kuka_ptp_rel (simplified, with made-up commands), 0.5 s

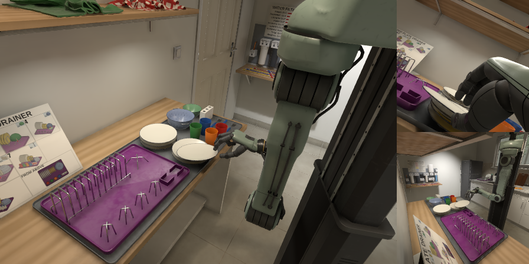R joints 106 -5 104 84 -98 -73, 234 -346 104, 73 -2 -69, 66 -23 71, 25, tips 20 33 148, 31 77 150, 8 78 150, -14 48 80. Torso joints 697. Base. Camera 243 544 726, 9 -85 -52, -98 -16 9

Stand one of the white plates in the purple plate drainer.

PTP_REL {A1 -2.51, A2 -0.44, A3 -5.42, A4 2.24, A5 3.23, A6 -4.43}
GRIP(23.2)
SET_thumb({thumb_x -0.4, thumb_y 1.2, thumb_z -0.9})
SET_index({index_x -0.5, index_y 0.3, index_z -0.1})
SET_middle({middle_x 0.0, middle_y -1.4, middle_z -0.5})
